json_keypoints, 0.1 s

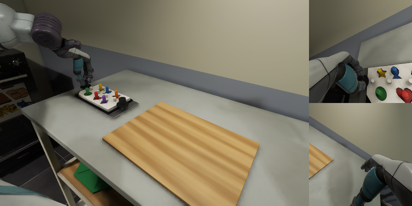R 382 -623 231, 1 1 -100, 94 -34 0, 119, tips 21 -14 152, 30 130 154, 6 130 155. L 750 222 60, 0 1 -100, -99 -14 0, 17, tips 22 -40 153, 33 -76 154, 9 -78 153. Camera 175 -281 362, 83 24 -51, 29 -96 3
{"right": {"points": [381.5, -623.9, 351.3, 317.1, -599.4, 231.0, 447.6, -647.1, 231.6], "thumb": [21.3, -13.6, 151.9], "index": [29.9, 129.6, 153.6], "middle": [5.8, 130.3, 154.5]}, "left": {"points": [750.2, 221.3, 179.6, 732.1, 219.7, 59.6, 768.6, 224.8, 59.7], "thumb": [22.5, -39.8, 152.6], "index": [33.3, -75.9, 153.9], "middle": [8.5, -78.3, 153.2]}}

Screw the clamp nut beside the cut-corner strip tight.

{"right": {"points": [382.5, -623.1, 351.4, 318.0, -598.8, 231.1, 448.5, -646.4, 231.7], "thumb": [21.2, -13.5, 151.9], "index": [30.0, 129.5, 153.6], "middle": [5.7, 130.2, 154.5]}, "left": {"points": [751.5, 224.3, 176.6, 740.6, 223.0, 56.6, 762.3, 226.0, 56.6], "thumb": [21.7, -54.5, 148.6], "index": [32.1, -69.9, 152.2], "middle": [8.4, -71.4, 151.1]}}
